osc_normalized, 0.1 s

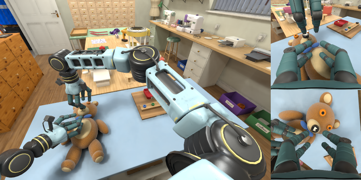R 576 -149 149, -4 -3 -100, 55 -84 0, 33, tips 19 -24 131, 19 25 131, -19 24 131, -19 -24 131. L 523 -85 116, 39 -85 -34, -91 -42 0, 19, tips 19 18 131, 19 -18 131, -19 -18 131, -19 18 131. Base. Head -44 39. Camera 116 -60 553, 55 -54 -64, -70 -72 0

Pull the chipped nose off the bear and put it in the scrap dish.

[0.001, 0.001, -0.002, 0.000, 0.000, 0.000, 0.42, 0.000, 0.000, 0.000, 0.000, 0.000, 0.000, 0.000, 0.000, 0.000, 0.000, 0.000, 0.000, 0.000, 0.000, 0.000, 0.000, 0.000, 0.000, 0.64, 0.000, 0.000, 0.000, 0.000, 0.000, 0.000, 0.000, 0.000, 0.000, 0.000, 0.000, 0.000, 0.000, 0.000, 0.000, 0.000, 0.000]
